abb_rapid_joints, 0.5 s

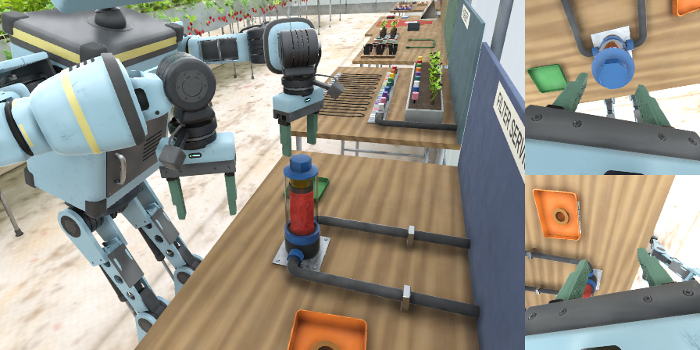R joints 121 59 -92 104 -82 96 111, 474 -324 317, 1 0 -100, -91 -41 0, 72. L joints 114 3 -84 65 92 -97 -143, 541 -20 304, 0 0 -100, -43 -90 0, 72. Torso joints 465. Base. Camera 764 -761 648, -35 81 -47, 93 36 -7
T_ROB_R: MoveAbsJ [121.3,58.5,-92.0,103.6,-82.0,96.5,111.3], vmax, fine, tool0;
T_ROB_R: g_MoveTo 72.0;
T_ROB_L: MoveAbsJ [113.5,2.7,-84.4,64.9,91.9,-97.2,-142.6], vmax, fine, tool0;
T_ROB_L: g_MoveTo 72.4;
Set_torso [465.0];
Set_base [0.0,0.0,0.0];

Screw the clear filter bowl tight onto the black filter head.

T_ROB_R: MoveAbsJ [121.0,58.5,-92.2,103.5,-82.1,96.3,111.2], vmax, fine, tool0;
T_ROB_L: MoveAbsJ [115.4,17.3,-82.6,81.0,95.2,-100.5,-140.6], vmax, fine, tool0;
Set_torso [466.0];
